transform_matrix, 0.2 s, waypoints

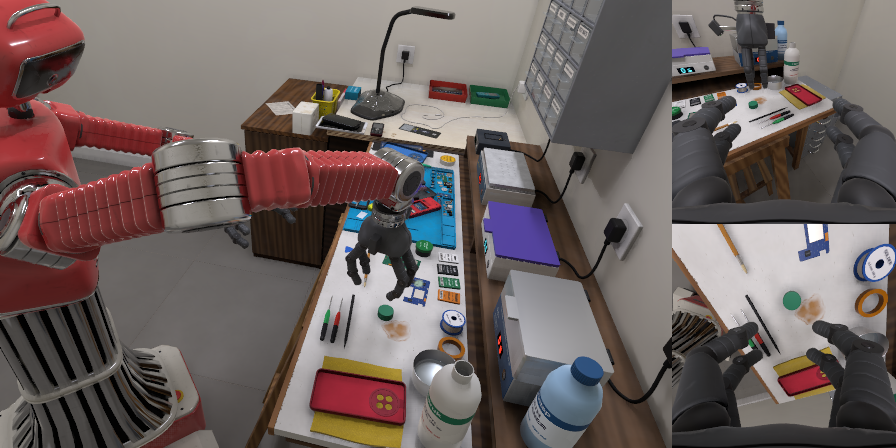R 575 -473 873, 0 0 -100, 42 -91 0, 60, tips 19 -36 146, 18 40 147, -18 35 147, -18 -35 147. L 441 -266 926, 24 -95 -21, -97 -25 0, 108, tips 19 62 147, 18 -62 147, -18 -62 147, -18 62 147. Camera 139 -928 1446, 47 66 -58, 84 -54 6
right matrix: 0.907 0.421 0.004 0.575 0.421 -0.907 -0.003 -0.473 0.003 0.004 -1.000 0.873; gripper: 0.060; thumb: 0.019 -0.036 0.146; index: 0.018 0.040 0.147; middle: -0.018 0.035 0.147; ring: -0.018 -0.035 0.147
left matrix: 0.055 -0.968 0.244 0.441 -0.202 -0.250 -0.947 -0.266 0.978 0.002 -0.209 0.926; gripper: 0.108; thumb: 0.019 0.062 0.147; index: 0.018 -0.062 0.147; middle: -0.018 -0.062 0.147; ring: -0.018 0.062 0.147

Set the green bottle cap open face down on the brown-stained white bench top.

right matrix: 0.907 0.421 -0.002 0.568 0.421 -0.907 -0.003 -0.470 -0.003 0.002 -1.000 0.895; gripper: 0.057; thumb: 0.019 -0.035 0.146; index: 0.018 0.037 0.147; middle: -0.018 0.036 0.146; ring: -0.018 -0.036 0.146
left matrix: 0.055 -0.968 0.244 0.441 -0.203 -0.250 -0.947 -0.266 0.978 0.002 -0.210 0.926
